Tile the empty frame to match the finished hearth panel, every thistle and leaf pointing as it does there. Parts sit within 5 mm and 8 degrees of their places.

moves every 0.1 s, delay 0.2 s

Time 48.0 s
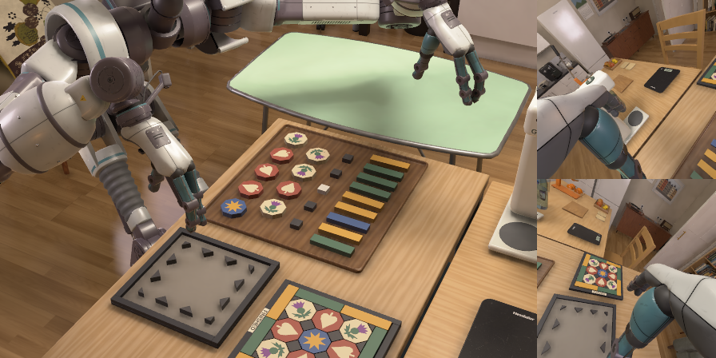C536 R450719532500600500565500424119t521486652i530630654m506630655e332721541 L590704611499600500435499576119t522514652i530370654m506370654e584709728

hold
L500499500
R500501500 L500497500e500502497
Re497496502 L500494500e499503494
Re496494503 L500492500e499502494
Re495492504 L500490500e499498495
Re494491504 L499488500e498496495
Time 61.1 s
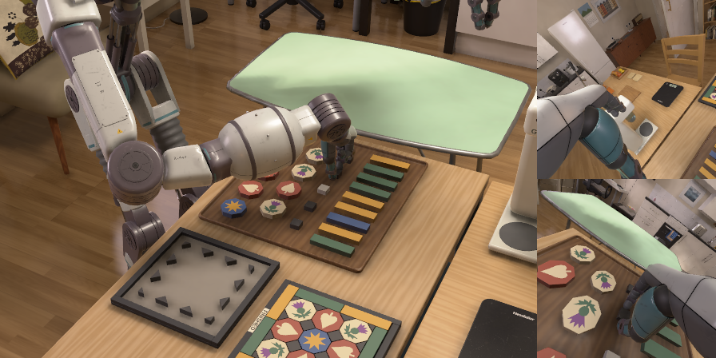C536 R537777638500600500549500587010t522536653i523580654m509554592e424731570 L590660611500600500435499576119t522514652i530370654m506370654e577681716

Rt500501500i500499500
Rt500504498i500496498m500500498
Rt501508497i501492497m500499496
hold
R500498500t501508498m500500496
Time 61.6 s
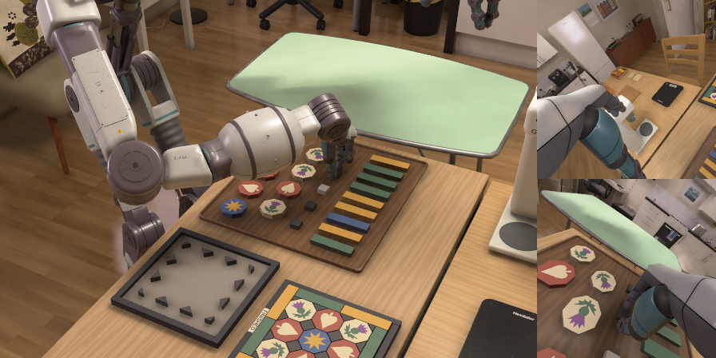C536 R537777638500600500549500587008t522538653i523579655m509555593e424731570 L590660611500600500435500576119t522514652i530370654m506370654e577681716

R500494500m500500496
R498488498500501500500m500500496
R495484494500502500500m500500496
R485482485500504500500
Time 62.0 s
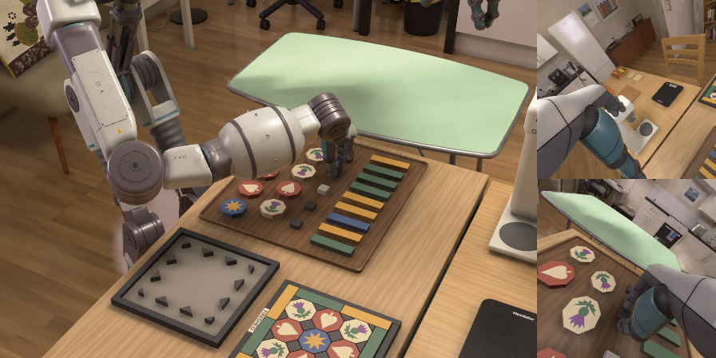C536 R537776637500600500549500587007t522538652i524577654m509554587e425731569 L590660611500600500435499576119t522514652i530370654m506370654e577681716

R476483475500506500500m500500496e470492479
R468488466501508500500e458493477
R464494462501509500500m500500497e451495479
R462499461500510500500m500501498
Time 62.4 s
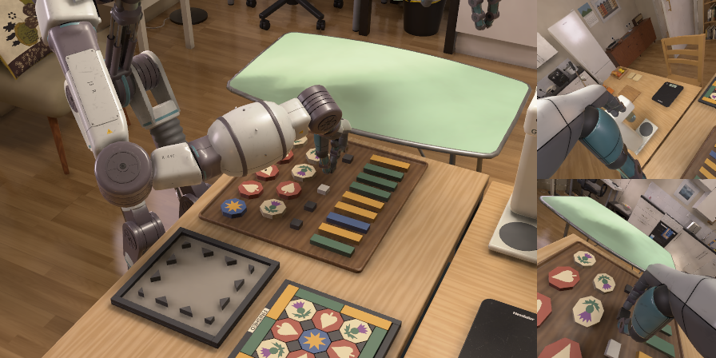C536 R533770633500600500553500585007t522538652i524577654m509554583e417728564 L591660611499600500435499576119t522514652i530370654m506370654e577681716

R463500461500510501500
R463500461500510501500
R462500461500510501500
R462501461500510500500
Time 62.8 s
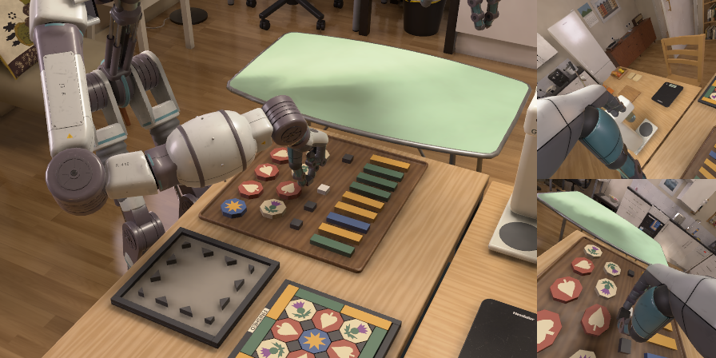C536 R516768615501600500566499575007t522538652i524577654m509555579e395726556 L590660611500600500435500576119t522514652i530370654m506370654e577681716

R463500461500510500500
R462500461500509501500e449484493
R463500461500509501500e450482494
R463501461500510500500e450482498
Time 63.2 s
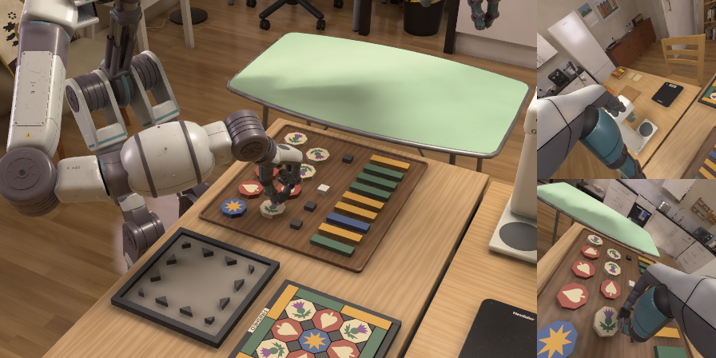C536 R499768598501600500576499565007t522538652i524577654m509555579e372723552 L590660611500600500435500576119t522514652i530370654m506370654e577681716

R463501461500510500500e451482500
R462499460500510500500e453479502
R462501461500510501500
R463500461500510501500
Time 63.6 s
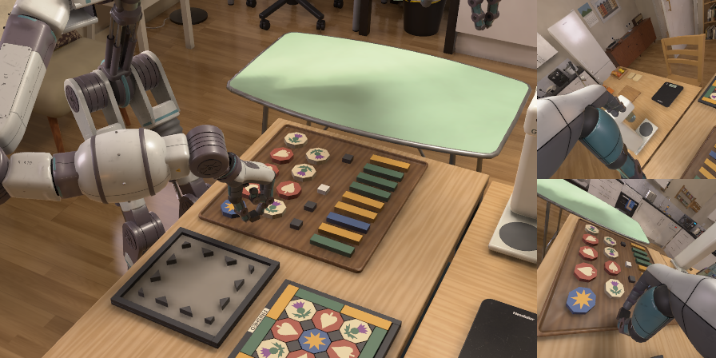C536 R483767581501600500585499553007t522538652i524577654m509555579e350715551 L590660611500600500435500576119t522514652i530370654m506370654e577681716

R462501461500510501500
R463501461500510500500
R464503463500509500500
R470506469500507500500
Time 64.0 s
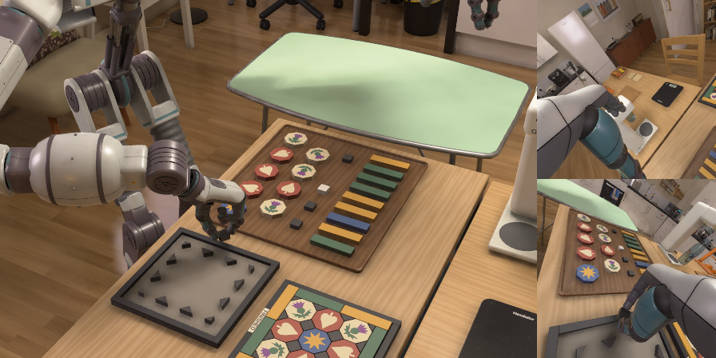C536 R467768565500600500592499540007t522538652i524577654m509555579e332705553 L590660611500600500435500576119t522514652i530370654m506370654e577681716

R478508477500506500500
R489508487
R496507496
R500504500
